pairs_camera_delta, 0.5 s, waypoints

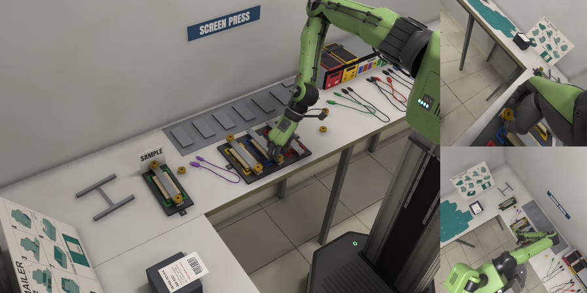R 204 23 1487, 0 64 77, -72 54 -44, 35, tips 15 22 124, 24 71 125, 6 71 125, -10 41 66. Base. Camera 1128, -1 -71 -70

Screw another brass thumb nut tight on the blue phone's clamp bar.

position x=+0 y=+11 z=+11 rotation rx=-5.7 ry=-8.5 rz=-7.4 grip=-1 thumb thumb_x=+0 thumb_y=+1 thumb_z=+0 index index_x=+0 index_y=+0 index_z=+0 middle middle_x=+0 middle_y=+0 middle_z=+0 ring ring_x=+0 ring_y=+0 ring_z=-1 | base forward=+0 left=+0 turn_left=+0.0
